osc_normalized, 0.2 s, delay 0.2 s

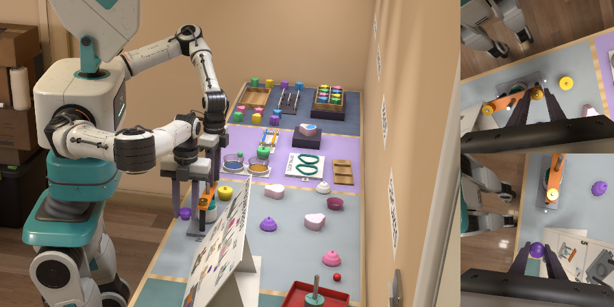R 346 -184 148, 0 0 -100, 99 -16 0, 36. L 413 86 120, 0 0 -100, 35 94 0, 37. Base. Camera 444 -1747 1049, 1 91 -42, 100 0 4

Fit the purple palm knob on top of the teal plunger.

[0.000, 0.000, 0.000, 0.000, 0.000, 0.000, 0.58, 0.003, 0.000, -0.003, 0.001, 0.013, 0.679, 0.42, 0.000, 0.000, 0.000]
